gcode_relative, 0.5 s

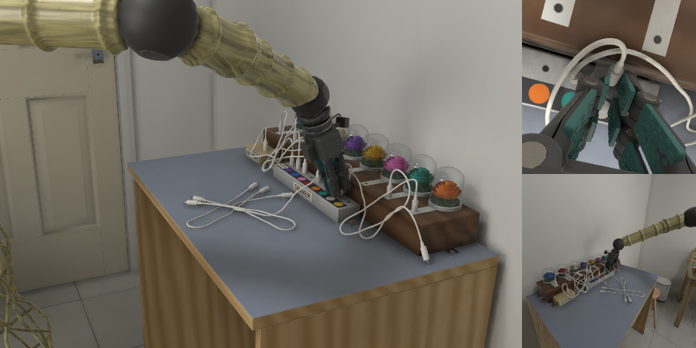R 936 -162 68, 36 8 -93, 21 -98 0, 11. Base. Camera 460 -1414 591, 22 91 -35, 97 -23 1

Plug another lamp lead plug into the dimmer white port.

G91 G1 X-2.6 Y-0.6 Z-5.9 A-1.3 B3.8 C-0.1 S0.0
